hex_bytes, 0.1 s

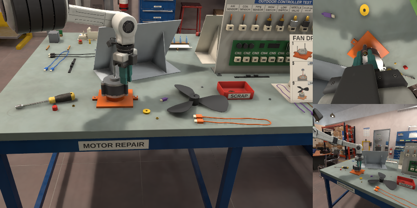R -105 492 1024, 0 100 0, -52 0 -86, 19. Base. Camera 1479, 2 51 86, 100 -4 0

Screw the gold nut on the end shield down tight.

80180680C8007F4574CC0800800800
